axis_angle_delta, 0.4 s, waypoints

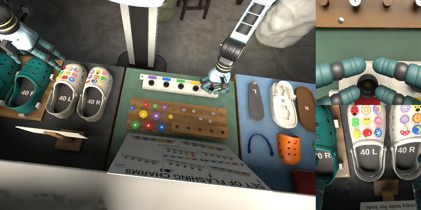R 465 -210 240, 0 0 -100, 0 100 0, 112, tips 19 -66 131, 19 66 131, -19 66 131, -19 -66 131. L 374 425 42, 34 2 -94, 5 -100 0, 6, tips 19 12 107, 19 -10 107, -19 -17 109, -19 15 109. Base. Camera 735 189 710, -36 1 -93, -15 99 6

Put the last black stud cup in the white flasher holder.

right position: 0.0 0.0 0.0; rotation: 0.53 -0.85 -0.02 0.1
left position: 0.0 -0.1 -1.0; gripper: 0.5; thumb: 0.0 0.0 0.0; index: 0.0 0.1 0.0; middle: 0.0 0.4 -0.2; ring: 0.0 -0.5 -0.2
base: 0.0 0.0 0.0
